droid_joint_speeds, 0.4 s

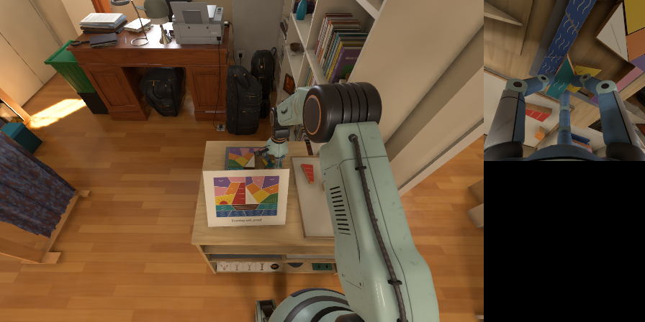R joints -6 55 78 -1 44 8, 578 62 74, -4 -1 -100, 100 -2 -4, 28, tips 0 -26 147, 16 11 145, -18 11 145. Torso joints 314. Base. Camera 43 210 798, 60 -1 -80, -1 -100 0

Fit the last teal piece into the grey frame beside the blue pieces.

[-0.02, 0.04, -0.03, 0.00, 0.00, 0.02, 0.91, 0.000, 0.000, 0.000, 0.000, 0.000, 0.000, 0.000, 0.000, 0.000, 0.000, 0.000, 0.000, 0.000]
